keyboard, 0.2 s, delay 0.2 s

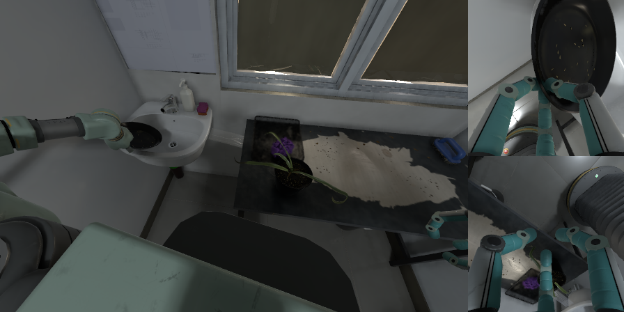R 465 403 75, 1 100 -1, -100 1 -1, 32, tips 0 -24 147, 21 12 147, -21 12 146. L -474 553 496, -31 86 40, 26 -33 91, 0, tips 0 7 145, 7 -6 146, -6 -6 145. Base. Head 17 52. Camera 707, 0 78 62, 100 0 0

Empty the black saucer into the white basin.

R> x1 L> d22 r16 w14 k6 j10 z4
